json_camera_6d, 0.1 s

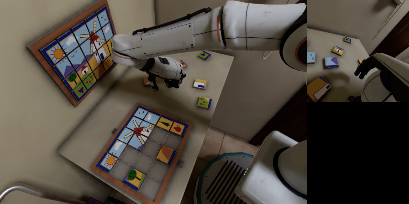R 53 -79 726, 6 53 85, 94 -32 14, 66, tips 21 23 176, 34 110 178, 9 110 178, -14 57 93, -31 55 85. Base. Camera 1437, -8 -60 -79
{"arm": {"position": [0.053, -0.079, 0.726], "rotation": [-0.346, -0.787, 0.511, 0.936, -0.323, 0.138], "gripper": 0.066, "thumb": [0.021, 0.023, 0.176], "index": [0.034, 0.110, 0.178], "middle": [0.009, 0.110, 0.178], "ring": [-0.014, 0.057, 0.093], "little": [-0.031, 0.055, 0.085]}, "base": [0.000, 0.000, 0.000]}

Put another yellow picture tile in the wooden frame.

{"arm": {"position": [0.054, -0.123, 0.758], "rotation": [-0.497, -0.738, 0.456, 0.867, -0.441, 0.231], "gripper": 0.067, "thumb": [0.021, 0.023, 0.176], "index": [0.034, 0.111, 0.178], "middle": [0.009, 0.111, 0.178], "ring": [-0.014, 0.057, 0.093], "little": [-0.030, 0.055, 0.085]}, "base": [0.000, 0.000, 0.000]}
